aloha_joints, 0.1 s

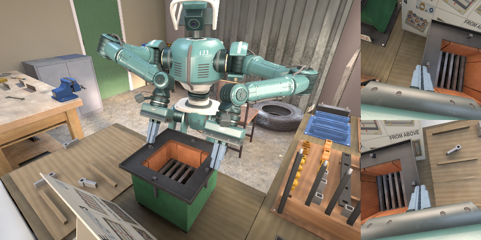R joints 109 12 -113 95 -102 72 -81, 528 -27 194, 46 -10 -88, -23 -97 -1, 3. L joints 88 47 -87 94 -107 69 -143, 588 213 194, 45 -11 -89, -23 -97 0, 3. Torso joints 423. Base. Camera 1025 263 574, -83 -30 -48, -33 94 -2
[1.534, 0.820, -1.518, 1.648, -1.876, 1.204, -2.502, 0.02, 1.904, 0.214, -1.974, 1.655, -1.774, 1.260, -1.414, 0.02, 0.423, 0.000, 0.000, 0.000]

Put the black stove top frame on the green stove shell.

[1.521, 0.822, -1.523, 1.656, -1.892, 1.190, -2.483, 0.00, 1.895, 0.214, -1.984, 1.671, -1.802, 1.249, -1.392, 0.00, 0.424, 0.000, 0.000, 0.000]
